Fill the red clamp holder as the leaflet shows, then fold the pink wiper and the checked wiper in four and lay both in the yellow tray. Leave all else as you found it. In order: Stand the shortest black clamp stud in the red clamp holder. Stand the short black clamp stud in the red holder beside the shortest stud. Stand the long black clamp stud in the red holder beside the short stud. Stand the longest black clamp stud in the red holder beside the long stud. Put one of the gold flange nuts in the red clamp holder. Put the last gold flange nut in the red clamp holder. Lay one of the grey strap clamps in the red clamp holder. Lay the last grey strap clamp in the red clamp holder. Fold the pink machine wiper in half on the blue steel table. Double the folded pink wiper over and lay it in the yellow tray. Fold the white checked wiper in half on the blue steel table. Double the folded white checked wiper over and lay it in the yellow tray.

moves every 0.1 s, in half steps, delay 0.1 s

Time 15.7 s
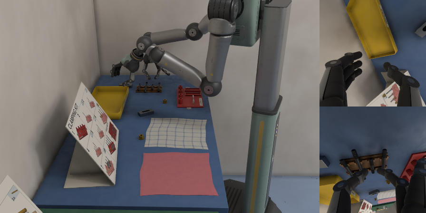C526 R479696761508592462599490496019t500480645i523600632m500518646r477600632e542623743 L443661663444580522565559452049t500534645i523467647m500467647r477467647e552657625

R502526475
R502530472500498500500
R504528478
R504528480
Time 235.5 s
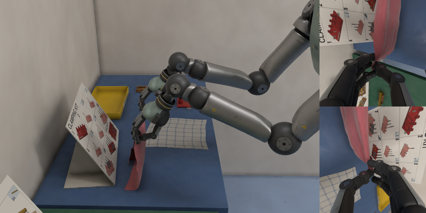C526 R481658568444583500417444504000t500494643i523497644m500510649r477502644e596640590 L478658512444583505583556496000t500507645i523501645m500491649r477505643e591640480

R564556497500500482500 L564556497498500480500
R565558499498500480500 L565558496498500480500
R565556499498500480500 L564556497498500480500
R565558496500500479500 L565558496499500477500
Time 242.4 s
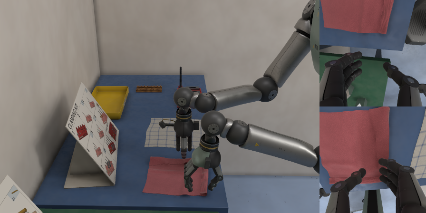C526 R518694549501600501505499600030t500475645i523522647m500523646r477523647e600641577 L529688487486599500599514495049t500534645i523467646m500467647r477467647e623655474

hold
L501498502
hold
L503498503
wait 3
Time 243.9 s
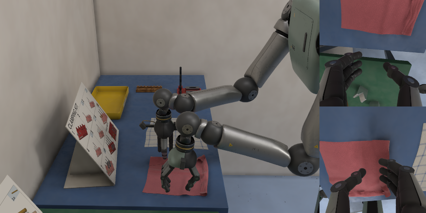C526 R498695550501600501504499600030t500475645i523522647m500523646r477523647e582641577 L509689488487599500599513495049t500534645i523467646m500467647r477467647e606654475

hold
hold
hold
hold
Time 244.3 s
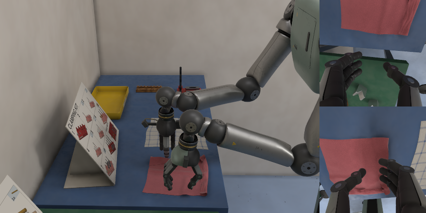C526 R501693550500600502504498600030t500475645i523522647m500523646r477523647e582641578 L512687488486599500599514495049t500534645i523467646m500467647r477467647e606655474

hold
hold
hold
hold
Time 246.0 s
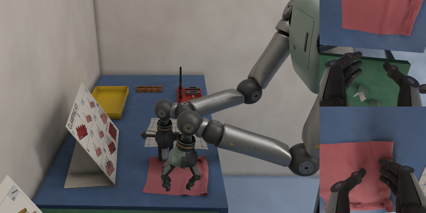C526 R499707551500600501504499600030t500475645i523522647m500523646r477523647e583641573 L510688488486599500599514495049t500534645i523467646m500467647r477467647e605655475

R503502500
R501504502
R503506503
R503504500e500500503
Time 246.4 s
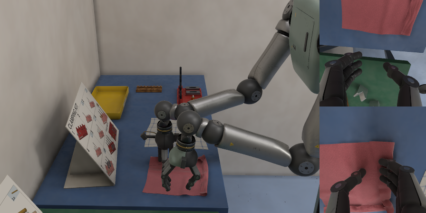C526 R499709551500600501504499600030t500475645i523522647m500523646r477523647e583641573 L510688488486599500599514495049t500534645i523467646m500467647r477467647e605655475

R503504500
R503504503
R504504502
Ri500501500
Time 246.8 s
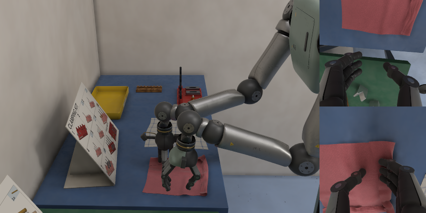C526 R499709551500600501504499600030t500475645i523522646m500523646r477523647e584641573 L511688488486599500599514495049t500534645i523467646m500467647r477467647e605654475

hold
R503504503t500498500i500503500m500502501r500502500
Rt500497500i500505500m500503501r500503500
R502504506
R502504509t500495500i500507500m500506500r500507500
R504502510t500496500i500505500r500505500
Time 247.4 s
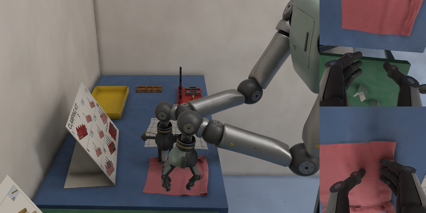C526 R499710551500600501504499600032t500474645i523525646m500524646r477524646e584641573 L511688488486599500599514495049t500534645i523467646m500467647r477467647e605654475

R505504509t500493500i500508500m500509500r500508500
R505504509t500495500i500505501m500507501
R505502509t500491500i500508501m500510501r500509500
R502502509
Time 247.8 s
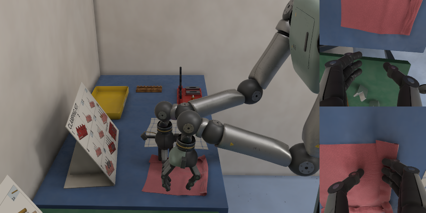C526 R499710553500600501504499600042t500470644i523530646m500529646r477530646e584642574 L510688488486599500599514495049t500534645i523467646m500467647r477467647e605654475

R502504509t500492500i500509500m500511500r500509500
R504504510t500497500i500507500r500504500
R505504509t500496501i500510501m500510500r500504501
R504502507i500508501m500508500 L501498502
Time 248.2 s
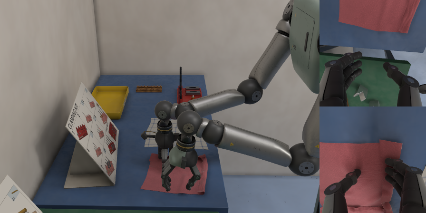C526 R499710554500600502504498600057t500462644i523537646m500538646r477538646e584642575 L510688488486599500599514495049t500534645i523467646m500467647r477467647e605654475

R504504507t500494501i500509501m500509500r500505501
R504504510t500494500m500506500r500504500
R504504510t500491500i500508500m500507500r500507500
R504504510m500504500r500505500
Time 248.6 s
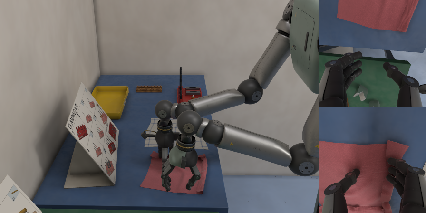C526 R499710555499600502504498600068t500460645i523544647m500546646r477541647e585642575 L510688488486599500599514495049t500534645i523467646m500467647r477467647e605654475

R505504509t500490499i500508499m500505499r500508499
R505502509t500491499i500507499
R505502509t500489499i500508499m500505500r500508500
R502502509m500500501r500506500
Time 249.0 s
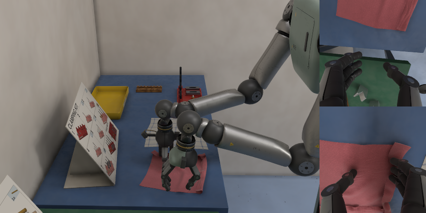C526 R499710557500600502504498600081t500452645i523549646m500551646r477548646e585643576 L510688488486599500599514495049t500534645i523467646m500467647r477467647e605654475

R502502509t500491500i500507500m500499501r500507500
R502502509t500498500
R504504507i500506500m500501501r500507500
R504504507i500504500m500502500r500505500
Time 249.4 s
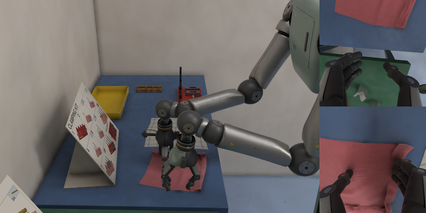C526 R499710558500600502504498600091t500443644i523556646m500552646r477554646e585643577 L510688488486599500599514495049t500534645i523467646m500467647r477467647e605654475

R505504509t500499501i500505500m500504500r500506500
R504504510t500498501m500504500
Rt500495501i500505500m500506500r500505499
R504504507
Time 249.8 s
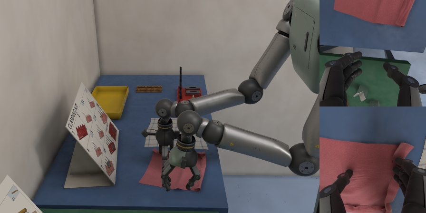C526 R499710559500600502504498600095t500443645i523559646m500556646r477559647e585643577 L510688488486599500599514495049t500534645i523467646m500467647r477467647e605654475

Rt500496500m500504500
Ri500499500r500502500
R504504502
Rt500499500i500500501m500501500r500499501
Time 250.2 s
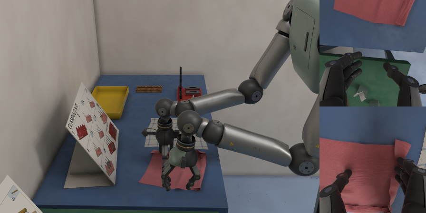C526 R499710560500600501504499600101t500440645i523562646m500559647r477562646e586643578 L510688488486599500599514495049t500534645i523467646m500467647r477467647e605654475

Rt500505501i500498501m500498500r500495501
Rt500509501i500495501m500496501r500493501
Rt500514501i500493501m500493501r500491501
Rt500514501i500493501
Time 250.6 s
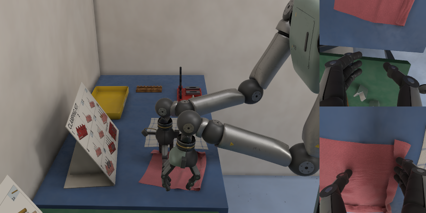C526 R499710560500600501504499600097t500442645i523560647m500557647r477558647e586643578 L510688488486599500599514495049t500534645i523467646m500467647r477467647e605654475

Rt500510501
Rt500504500i500497500m500498500
R501498502500500500500t500499500i500499500m500500499r500499500
hold
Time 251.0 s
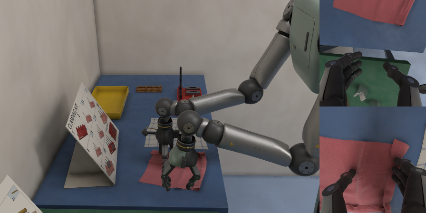C526 R499709560500600501504499600085t500450646i523556647m500553647r477554647e586643578 L510688488486599500599514495049t500534645i523467646m500467647r477467647e605654475

R504494502502500499500t500497500
R506482500t500498499
R503470500i500500499
R503462500t500493499i500501499m500504500r500504499
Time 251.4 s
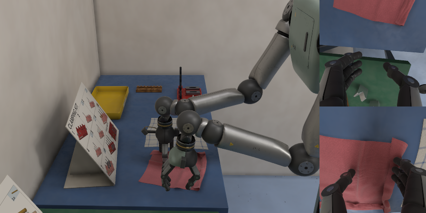C526 R499707560500600502504498600087t500448646i523556647m500553647r477553647e585644578 L510688488486599500599514495049t500534645i523467646m500467647r477467647e605654475

R501456502t500492499i500502499m500505500r500505499
R501470502
Ri500502500r500502500
Rt500498500
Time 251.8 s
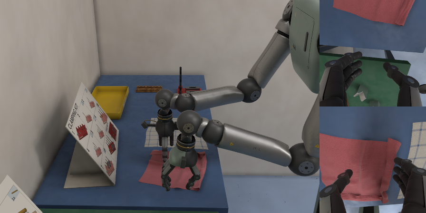C526 R499700560500600502504498600099t500441645i523557646m500558647r477558646e585643581 L510688488486599500599514495049t500534645i523467646m500467647r477467647e605654475

R503498500t500505500i500497500m500498500r500497500 L503498503
R507498502498502501500t500509500i500493500m500494500r500493500 L499502511500502500500
R511498504t500512500i500490500m500491500r500490500 L496506522500504497500
R512500505497504500500i500489500m500489500r500489500 L492508533500504497500
R514500507496506501500t500506500i500488500m500489500r500488500 L489508542500504497500
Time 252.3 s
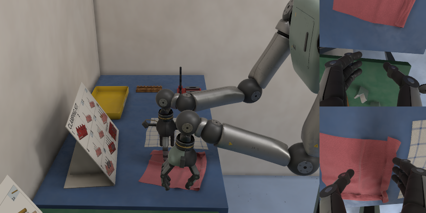C526 R500700560500600501505499600087t500448645i523552646m500553647r477552646e586644582 L510689491487599501599513494049t500534645i523467646m500467647r477467647e604654475

R517498507496506501500t500504500i500488500m500488500r500488500 L489510545499506496500
R517498507496506501500t500505500i500488500m500488500r500488500 L489510545500506494500
R515500505494506500500t500506500i500488500m500488500r500488500 L490510543500506494500
R515498505494506500500t500508500i500488500m500488500r500488500 L490510543500506497500
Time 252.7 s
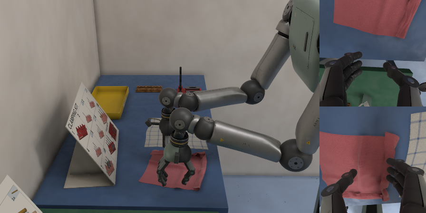C526 R503700562499600498510502600068t500454645i523538646m500539647r477538646e589646582 L507691500491600501599509490049t500534645i523467646m500467647r477467647e599653479

R517498504496506501500t500509500i500488500m500488500r500488500 L490512543500506497500
R518498505496506501500t500511500i500495500m500494500r500495500 L489510545499506496500
R517498507496506501500t500512500i500495500m500495500r500495500 L489510545499506496500
R515500505496506501500t500512500m500496500 L490510543500506497500
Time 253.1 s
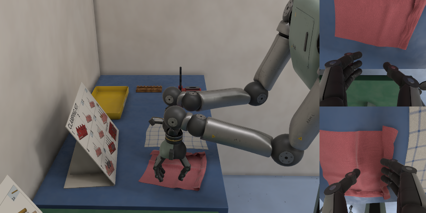C526 R506700563499600494514506599046t500462645i523525646m500527647r477526646e593648583 L504694510494600501599506485049t500534645i523467646m500467647r477467647e593650483

R512500505496506501500t500501500i500498500m500498500r500498500 L492510539500506497500
R514500504497506500500t500505498i500496499m500495499r500496499 L491510532500504497500
R513504502497504500500t500502500i500499500m500499500r500499500 L493512525500504497500
R507506502497502500500t500501500 L497516518
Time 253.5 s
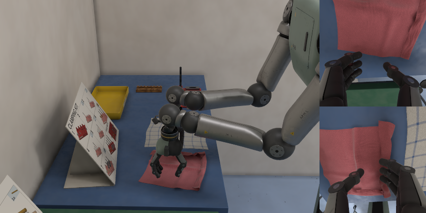C526 R509701564498600491519509598035t500470645i523523646m500523646r477523646e596650583 L502697518497600501598503481049t500534645i523467646m500467647r477467647e588648487

R506510500t500505499i500498500m500498500r500498500 L499518511
R504512499t500501500i500501500m500501500r500501500 L501520507500500500500
R504514499i500501500m500501500 L501522504
R503514500t500504500i500499500m500498500r500499500 L501520502
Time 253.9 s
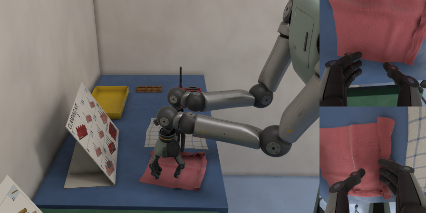C526 R510703564498599490520511597030t500474644i523521646m500522646r477521646e598650582 L501701522498600501598502480049t500534645i523467646m500467647r477467647e587647489

R501514502t500500501i500501500m500501500r500501500 L502518499
R503512500t500501500i500499500m500499500r500499500 L503518497
R502506499i500501500m500501500r500501500 L503510500
Rt500501500m500501500
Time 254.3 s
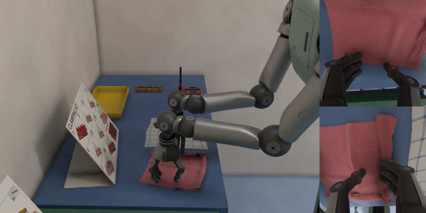C526 R510706564498599490520511598030t500475645i523522646m500522646r477522646e598650580 L501706522498600501598502480049t500534645i523467646m500467647r477467647e587647489

hold
R503498500
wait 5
R503500500
R504502499
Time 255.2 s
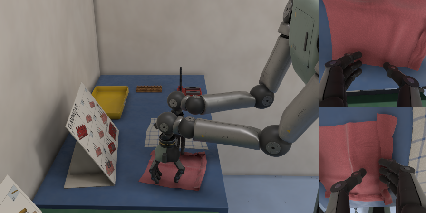C526 R510707564498599490520511598030t500476645i523523646m500523646r477523646e598650580 L501706522498600501598502480049t500534645i523467646m500467647r477467647e587647489

R503502497
R502502499
hold
R503500500
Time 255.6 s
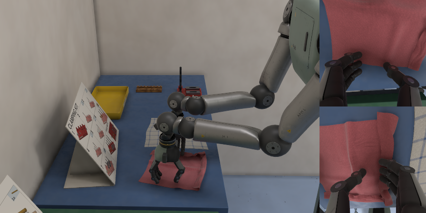C526 R510708564498599490520511598030t500476645i523523646m500523646r477523646e598650580 L501706522498600501598502480049t500534645i523467646m500467647r477467647e587647489

R503502500
R502502499
R502502499
hold
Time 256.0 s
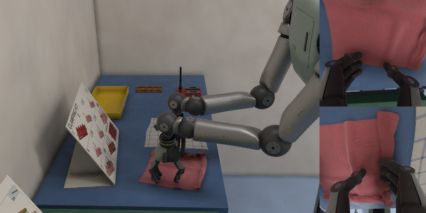C526 R510708563498599490520511598030t500476645i523523646m500523646r477523646e598650579 L501706522498600501598502480049t500534645i523467646m500467647r477467647e587647489

R501502502
hold
hold
hold
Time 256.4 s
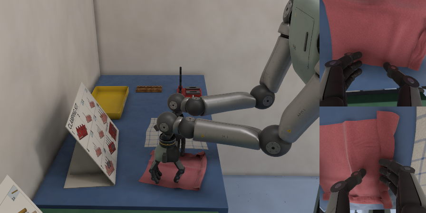C526 R510709564498599490520510598029t500476645i523523646m500523646r477523646e598650579 L501706522498600501598502480049t500534645i523467646m500467647r477467647e587647489

R502500499
hold
L502500499
R503502500 L502504499
Ri500501501 L502506499
Rm500501501r500501501 L503506500
L503506500
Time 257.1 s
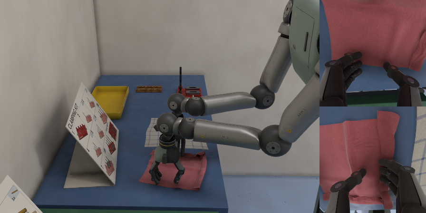C526 R510709564498599490520510598029t500476645i523522646m500523646r477523646e598650579 L501707522498600501598502480049t500534645i523467646m500467647r477467647e587647489

L503506500
L500506500
R503500500 L500506500
L502506499
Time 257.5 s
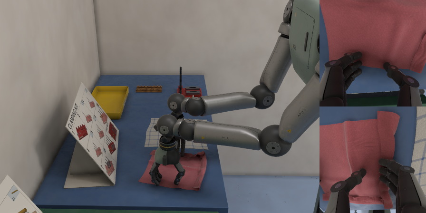C526 R510709563498599490519510598029t500476645i523523647m500523647r477523647e598650579 L501709522498600501598502480049t500534645i523467646m500467647r477467647e587647489

L503506500
R503502500i500501500 L503506497
L502506493
L501506489t500501500
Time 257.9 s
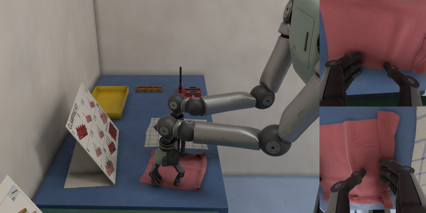C526 R510709563498599490519510598030t500476645i523523647m500523647r477523647e598650579 L501710522498600501598502480049t500534645i523467646m500467647r477467647e586646489

L498506483
L498506480
Rr500501500 L500506479m500500499
Rm500501500 L500506479
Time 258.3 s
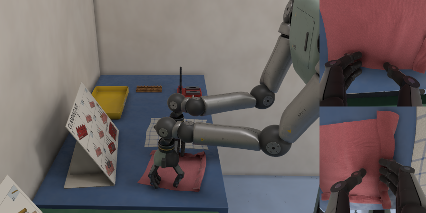C526 R510709563498599490520510598029t500476645i523523647m500523647r477523647e598650579 L500710519498600501598502480049t500534645i523467646m500467647r477467647e586647488

R503500500 L500506479
L499506477t500501501
R501502502 L499506477m500500501
L500506476
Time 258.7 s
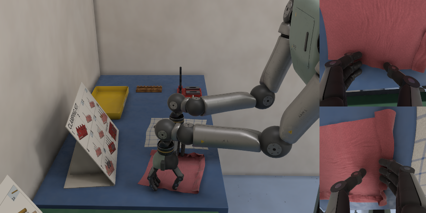C526 R510709563498599490519510598029t500476645i523523647m500522646r477522647e598650579 L499710515498600501598502480049t500534644i523467646m500467646r477467647e586647487

L500506476t500502501
Rr500502500 L499506477
Ri500502501m500502501 L499506477
Rm500503501r500503501 L499508477
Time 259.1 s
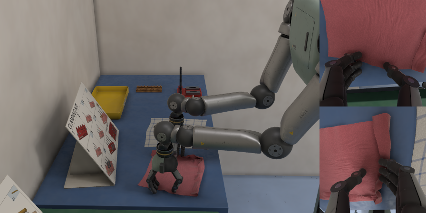C526 R510709564498599490520511598028t500476645i523522646m500522646r477522646e598650579 L498710512498600501598502480049t500534645i523467646m500467647r477467647e586647486

Ri500503501 L500506479
Rr500501501 L500506482
Ri500504501m500504501r500499500 L501506486
R503502500 L502506490
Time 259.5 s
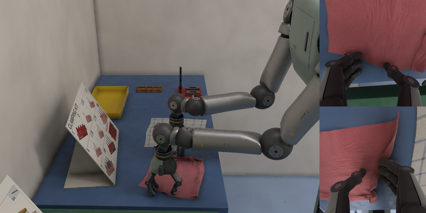C526 R510709563498599490519511598028t500476645i523522646m500522646r477524647e598650579 L498710508499600501598501480049t500534645i523467646m500467647r477467647e586647485

Ri500504501
Rm500505501
Ri500505501
Rt500499500m500506501r500501500
R503500503t500496500i500510501m500510501r500504500 L503502495
R504496507t500492501i500514501m500514501r500507500 L503496495
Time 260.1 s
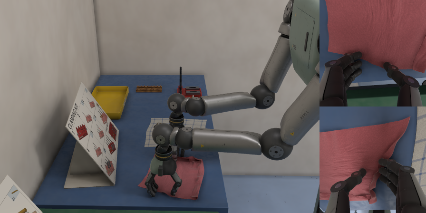C526 R510709563498599490519511598029t500476645i523523646m500523646r477523647e598650579 L498710508499600501598502480049t500535645i523467646m500467647r477467647e586647484

R504488510t500491500i500517500m500517500r500509500 L503486495t500502500
R504476510i500515500m500509500 L503472497
R504462507i500506500m500500499 L503460500t500500499
R503454503i500497500m500496500 L503454500t500499500
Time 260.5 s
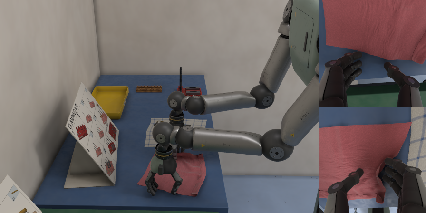C526 R510707565498599490519510598052t500468645i523538647m500538647r477532647e599650581 L498707507498600501598502480051t500536645i523467646m500467647r477467647e587648484

R503452500i500493500m500496500 L502452499
R502456499t500499500m500497500 L502456499t500499500
R502470499 L501470502
R503488500 L501488502
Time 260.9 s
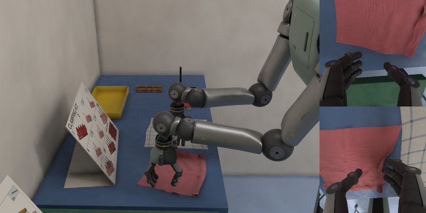C526 R510697565498599490520510598050t500466645i523535647m500534647r477533647e597650586 L498697507498600501598502480050t500535645i523467646m500467647r477467647e587647484

hold
hold
R511498501501478502500 L510498505500502500500
R520498501504456505500 L516498510500504500500
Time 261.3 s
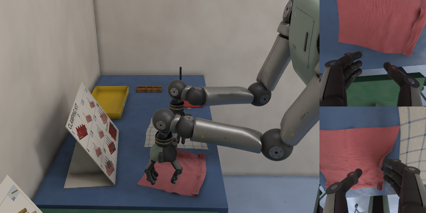C526 R510695566498599490520510598050t500466645i523533647m500533647r477533647e597650587 L498696507498600501598502480050t500535645i523467646m500467647r477467647e586647484

R525498502505446506500 L519498513500506500500
R525498502504446505500 L521498511
R524500503505446503500 L521498511500504500500
R524500503505446503500 L519498513500506500500
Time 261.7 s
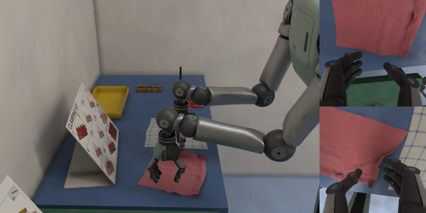C526 R515695566498600492482507598050t500466645i523533647m500533647r477533647e602652588 L501696509498600501597502477050t500535645i523467646m500467647r477467647e589648484

R524498503505446503500 L519498513500506500500
R524498503504448502500 L519498513500504500500
R525498502504446502500 L519498513500504500500
R525498502504446502500 L518496511500504500500
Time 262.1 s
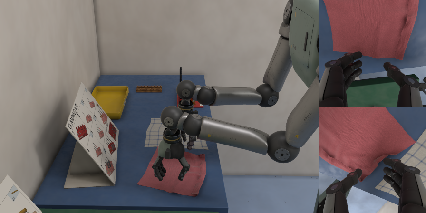C526 R520695567498600496444502583050t500466645i523533647m500533647r477533647e607654591 L505696512498600501596502473050t500535645i523467646m500467647r477467647e592650485

R525500502504446502500 L519498510500504500500
R524500503504448502500 L519498510500504500500
R524498503506448500500 L518498511500504500500
R523498502504450499500 L518498511500504500500
